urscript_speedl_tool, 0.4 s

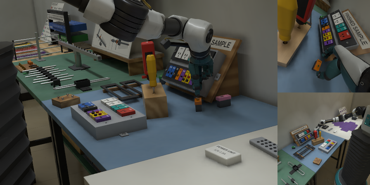R 151 384 1451, -1 100 0, 11 0 99, 56, tips 15 11 124, 24 82 125, 6 83 125, -10 40 66, -22 39 59. Base. Camera 455, -3 25 97, 99 10 0

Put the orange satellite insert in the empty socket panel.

speedl(in_tool([0.000, 0.001, 0.030, 0.00, 0.00, 0.00]), a=5)
rq_move(105)
set_thumb([0.000, 0.000, 0.000])
set_index([0.000, 0.000, 0.000])
set_middle([0.000, 0.000, 0.000])
set_ring([0.000, 0.000, 0.000])
set_little([0.000, 0.000, 0.000])
set_base([0.000, 0.000, 0.000])
